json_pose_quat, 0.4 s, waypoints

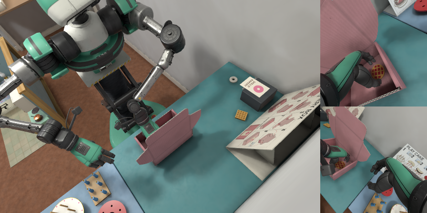R 506 -240 944, 0 18 -98, 94 34 7, 32, tips 15 24 124, 23 70 125, 6 70 126, -10 40 66, -21 39 60. L 515 -56 777, 2 0 -100, -100 0 -2, 59, tips 15 -11 125, 23 -86 126, 6 -84 125, -10 -40 62, -21 -39 57. Camera 921 -145 1633, -53 23 -82, 60 78 -17
{"right": {"position": [0.506, -0.240, 0.944], "rotation": [0.050, -0.571, -0.816, -0.075], "gripper": 0.032, "thumb": [0.015, 0.024, 0.124], "index": [0.023, 0.070, 0.125], "middle": [0.006, 0.070, 0.126], "ring": [-0.010, 0.040, 0.066], "little": [-0.021, 0.039, 0.060]}, "left": {"position": [0.515, -0.056, 0.777], "rotation": [0.004, -0.707, 0.708, -0.007], "gripper": 0.059, "thumb": [0.015, -0.011, 0.125], "index": [0.023, -0.086, 0.126], "middle": [0.006, -0.084, 0.125], "ring": [-0.010, -0.040, 0.062], "little": [-0.021, -0.039, 0.057]}}

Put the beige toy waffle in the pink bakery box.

{"right": {"thumb": [0.014, 0.024, 0.124], "little": [-0.021, 0.039, 0.059]}, "left": {"position": [0.512, -0.003, 0.847], "rotation": [0.003, -0.713, 0.701, -0.008], "gripper": 0.066, "thumb": [0.015, -0.006, 0.124], "index": [0.023, -0.087, 0.126], "middle": [0.006, -0.087, 0.125], "ring": [-0.010, -0.040, 0.065], "little": [-0.021, -0.039, 0.059]}}
